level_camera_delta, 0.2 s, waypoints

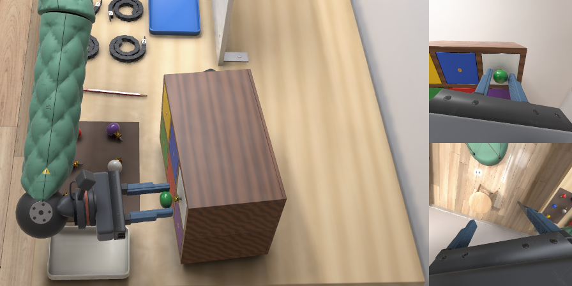R -582 822 759, 0 100 0, 79 0 61, 110. L 21 1057 664, 98 0 18, 18 21 -96, 36. Camera 1222, 8 80 60, 99 -10 0

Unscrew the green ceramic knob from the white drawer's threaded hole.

R500500500500500500500 L500499499529500506490
